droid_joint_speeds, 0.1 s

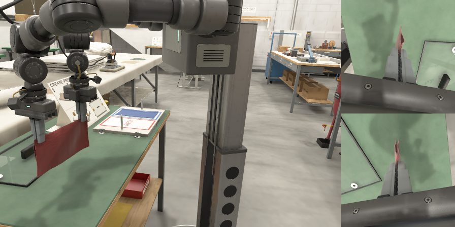R joints 91 -2 -110 90 -70 0 126, 472 2 223, 0 0 -100, -83 55 0, 3. L joints 92 17 -114 78 -67 6 29, 586 173 224, 1 0 -100, 83 -56 1, 3. Torso joints 926. Base. Camera 401 971 553, -25 -92 -31, -97 26 3

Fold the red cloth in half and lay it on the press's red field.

[0.31, 0.29, -0.16, 0.48, 0.19, 0.15, 0.51, 0.95, 0.11, -0.45, -0.01, -0.42, -0.09, 0.29, -0.29, 0.95, -0.010, 0.000, 0.000, 0.00]
